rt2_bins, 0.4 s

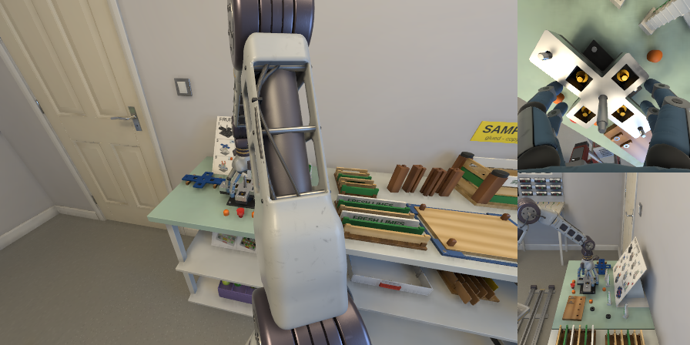R 719 -342 69, 0 1 -100, -34 -94 -1, 118, tips 18 -67 147, 18 67 146, -18 67 146, -18 -67 147. Base. Head -52 31. Camera 295 119 511, 52 -68 -51, -79 -61 0

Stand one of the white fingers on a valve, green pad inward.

0 159 113 161 128 128 87 16 128 128 128 128 128 128 128 128 128 128 128 128 128 128 128 128 128
